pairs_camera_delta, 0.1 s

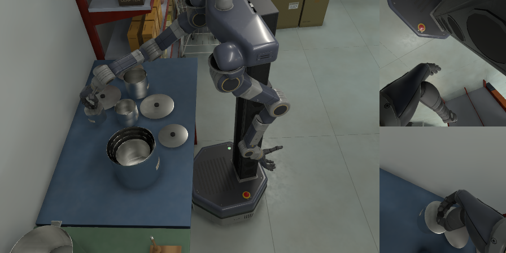R -468 -98 1544, 4 63 78, -97 -18 19, 12, tips 15 32 124, 23 59 125, 6 60 125, -10 43 56, -22 42 51. L 453 150 1664, 97 -9 23, 12 -66 -74, 96, tips 15 21 118, 21 -115 119, 4 -115 120, -13 -116 117, -28 -113 96. Base. Camera 2051, -7 -64 -77

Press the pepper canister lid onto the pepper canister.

R: position x=+0 y=-2 z=-2 grip=-12 thumb thumb_x=+1 thumb_y=+17 thumb_z=-6 index index_x=-2 index_y=-9 index_z=-3 middle middle_x=+0 middle_y=-8 middle_z=-3 ring ring_x=+0 ring_y=+0 ring_z=+0 little little_x=+1 little_y=-1 little_z=+1 | L: position x=+0 y=+0 z=+0 rotation rx=+0.1 ry=+0.0 rz=+0.0 thumb thumb_x=+0 thumb_y=+0 thumb_z=+0 middle middle_x=+0 middle_y=-1 middle_z=+1 ring ring_x=+0 ring_y=+0 ring_z=+0 | base forward=+0 left=+0 turn_left=+0.0
